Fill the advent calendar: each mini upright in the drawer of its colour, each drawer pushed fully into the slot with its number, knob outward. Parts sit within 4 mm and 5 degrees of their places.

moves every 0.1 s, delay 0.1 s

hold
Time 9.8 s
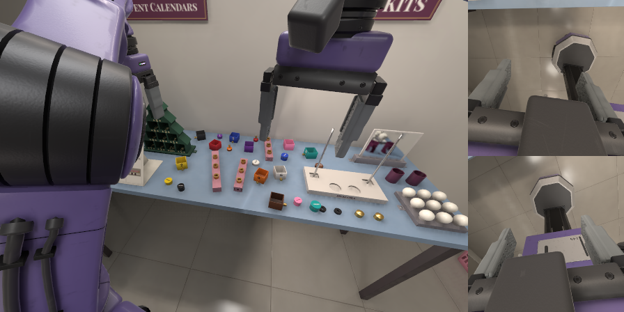C538 R522536304500600500593500462094e571515246 L439547355500600500593500462094e468513279

Le496498498
Le490495495
Le486493493
hold
hold
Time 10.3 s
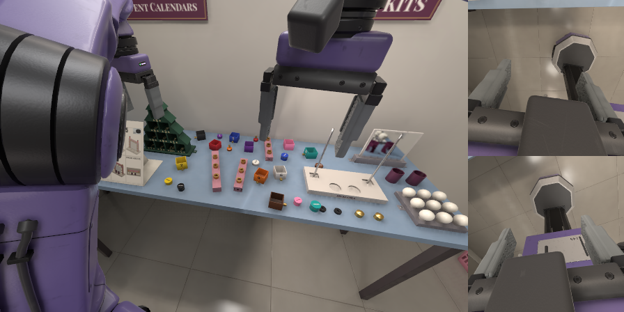C538 R522536304500600500593500462094e571515246 L439547355500600500593500462094e465511278

hold
hold
B501500501
B508500504
B521500511
B535501519
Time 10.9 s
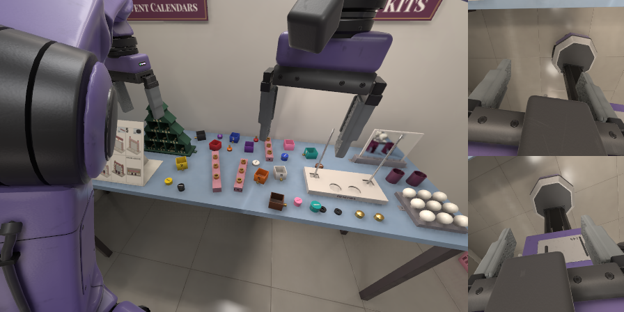C538 R522535304500600500593500462094e572516249 L439547355500600501593500462094e465511280

B547501525
L501503507 B555501528
B560502531
R499500500 B561502534
B559502531
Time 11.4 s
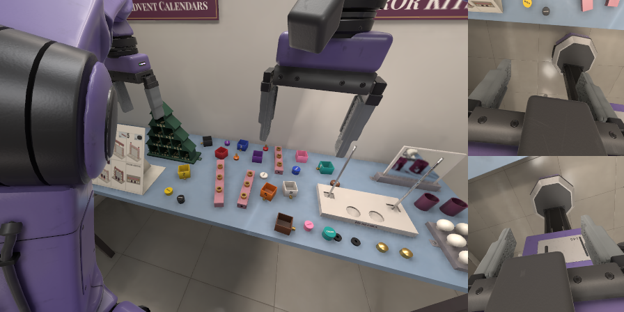C538 R522536304500600500593500462094e572515249 L439547355500600500593500462094e464511280

B553501527
B545501523
B533501517
R500499496 L500498497 B519500510
L499498495
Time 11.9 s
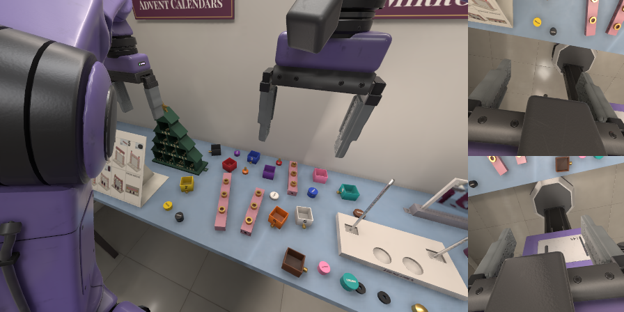C539 R522536304500600499593500462094e571515245 L439548355500600499593500462094e464511276

hold
hold
hold
hold
hold
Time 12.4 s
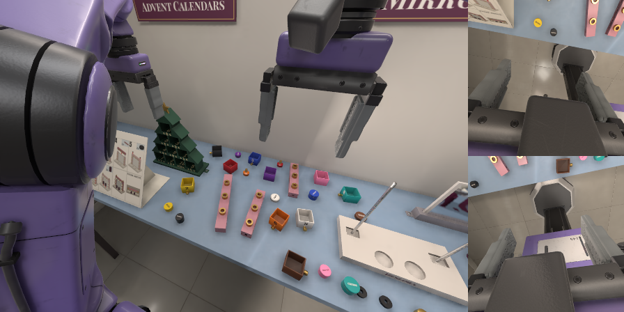C538 R522536304500600500593500462094e572515246 L439547355500600500593500462094e464511278

hold
hold
hold
L500501500499499500500
L498507501497497501500
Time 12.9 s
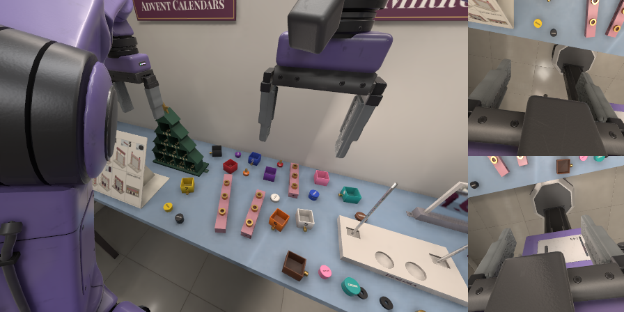C538 R522536304500600500593500462094e572515246 L439547355500600500593500462094e464511278

L495515500494493504500e496501507
L491524498490489507500e493501510
L487532497486485510500e489502515
L484539496484481513500e487503520
L481544495482478518500e484505524
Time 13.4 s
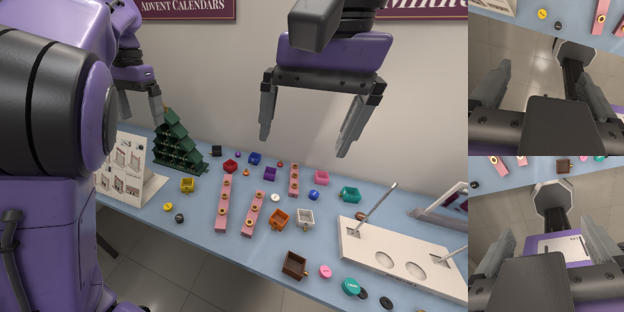C538 R522536304500600500593500462094e572515246 L436555355493599487597504475094e461512283

L479548495482476523500e482507527
L477549495483476528500e479509530
L476549497487478533500e477511532
L476548499491480537500e475514532
L477546504497483539500e474516532
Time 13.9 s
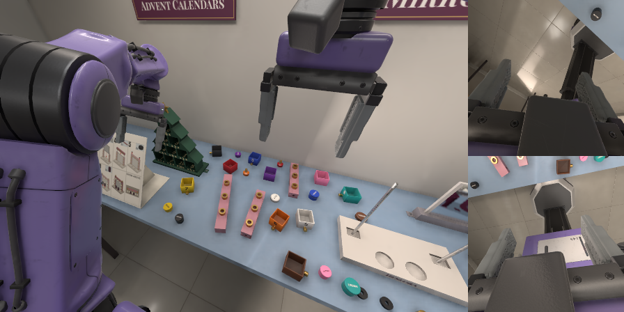C538 R522536304500600500593500462094e572515246 L427576353468585458593537503094e453516295

L479543509504487540500e473519532
L481541515511491539500e472520530
L485538520518495537500e471522528
L489535524524497533500e471523526
L494532528529499529500e471523523
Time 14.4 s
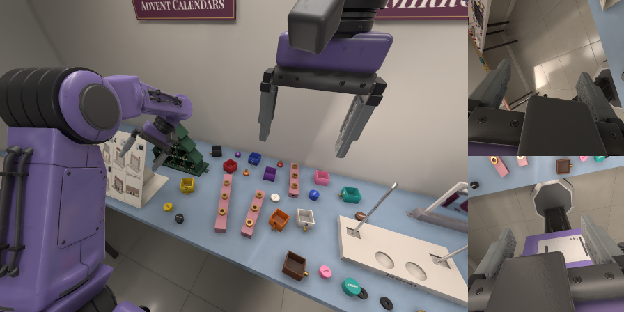C538 R522536304500600500593500462094e572515246 L418593358434561457557579523094e441525307

L498528530533500524500e472523520
L501524531535501518500e474522517
L504519531535502513500e475520513
L505515528534502509500e478519511
L506511525531501506500e480517509
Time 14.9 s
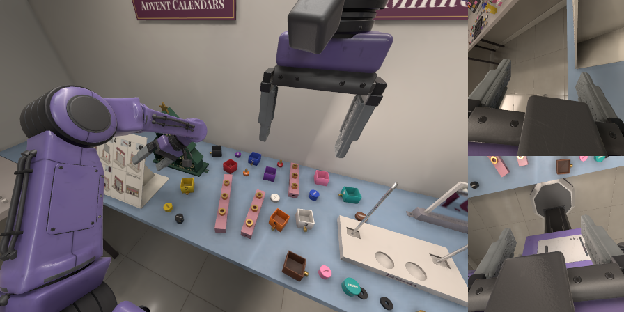C538 R522536304500600500593500462094e572515246 L418604370417552483534573560094e431534315

L505508521527500504500e484514507
L504505517521500502500e487511505
L503504511515500501500e491507503
L502502506
L501501503504501500500
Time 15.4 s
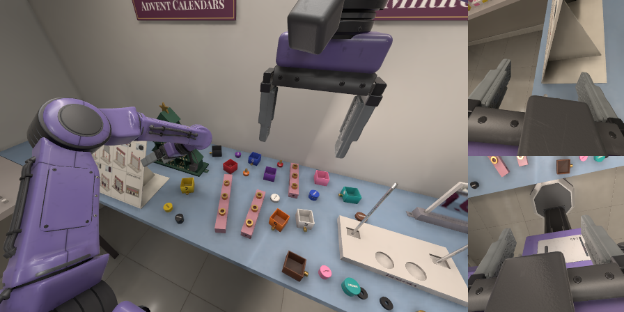C538 R522536304500600500593500462094e572515246 L420607378414551500530551580094e426538317

L501500501
hold
hold
L495502499500500500460
L488506499500500500460
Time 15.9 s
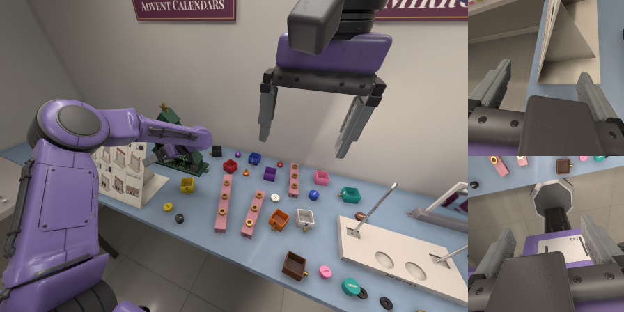C538 R522536304500600500593500462094e572515246 L420608378414551502531550581094e426538317

L476513498500500500460
L466519498500500500469e474512498
L463521498e472514498
L466519499e474514498
L474515499
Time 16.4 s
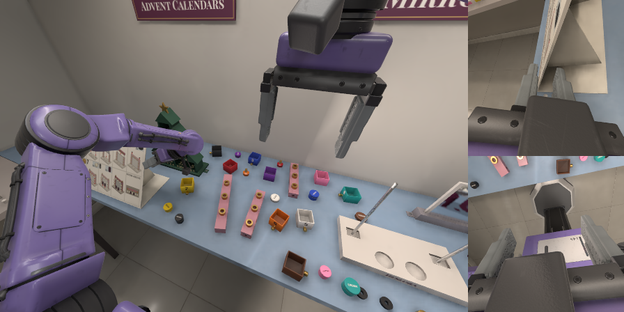C538 R522536304500600500593500462094e572515246 L409614378414551502531550581024e417542316

L483510499
L492505499500500500500
L497502500
hold
hold
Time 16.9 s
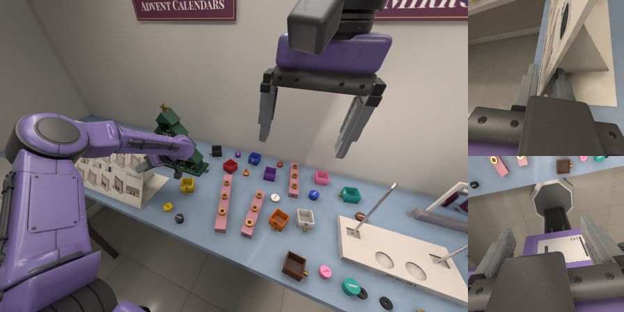C538 R522536304500600500593500462094e572515246 L403617377414551502531550581024e414544316

L500500500500500500497
hold
L500499500500500500497
hold
L500499500500500500497
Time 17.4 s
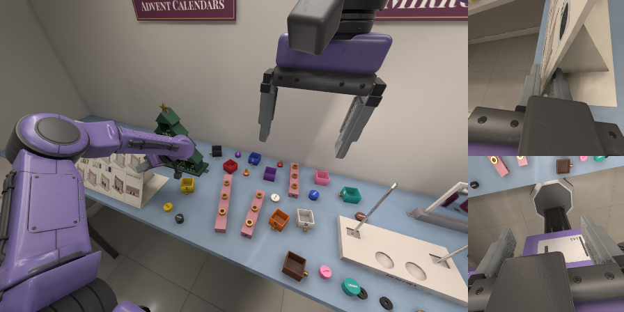C538 R522536304500600500593500462094e572515246 L403617377414551502531550581018e414544316

hold
L500500500500500500497
hold
L500500500500500500497
hold
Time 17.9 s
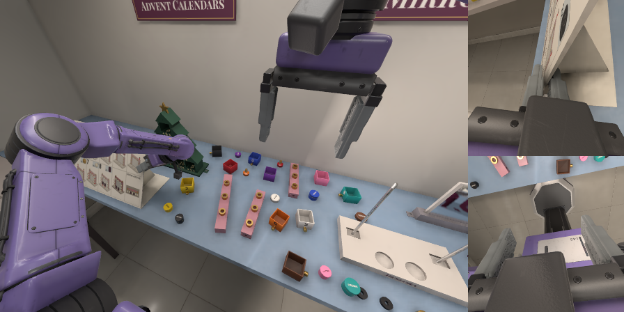C538 R522536304500600500593500462094e572515246 L403617378414551502531550581008e414544316

L500500499500500500497
hold
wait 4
L499500501
L498500501
L496500502
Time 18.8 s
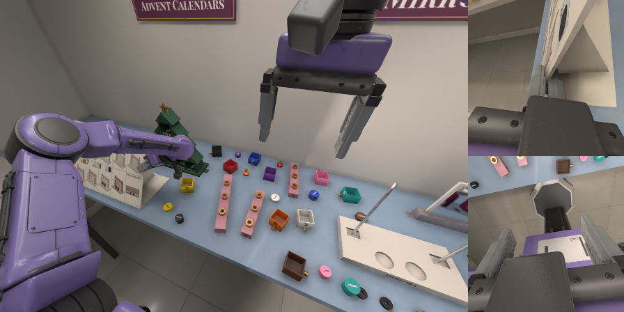C538 R522536304500600500593500462094e572515246 L403617377414551502531550581007e414544316

L494500503
L494500503
L494500502
L494500502
L494500502
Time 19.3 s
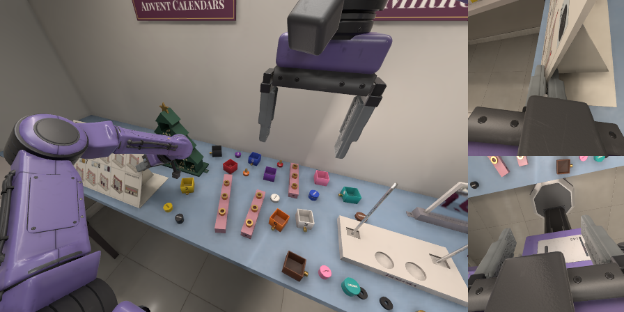C538 R522536304500600500593500462094e572515246 L401617378414551502531550581007e413545316

L495500502
hold
hold
L499500500
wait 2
L494500502
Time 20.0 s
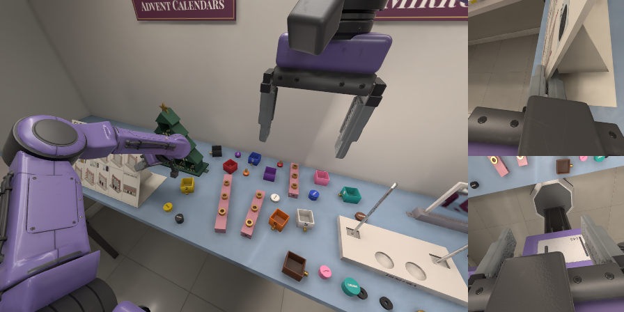C538 R522536304500600500593500462094e572515246 L399617379414551502531550581007e412545316

L487500505e492506499
L475500510e486511498
L464500515e483514497
L456500518e482516497
L453500518e483516497
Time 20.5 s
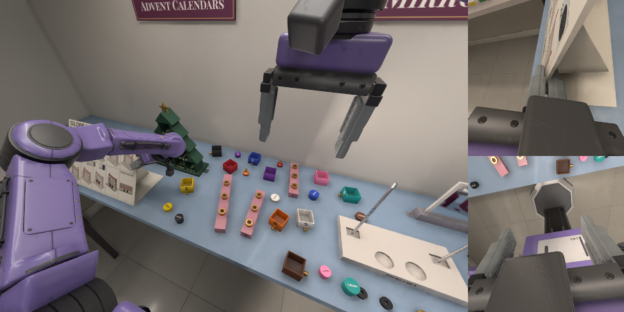C538 R522536304500600500593500462094e571515246 L391617383414551501531550581007e407549315

L453500519e486516498
L453500519e489516500
L452500519e492515501
L452500519e495515503
L453500519e498515504
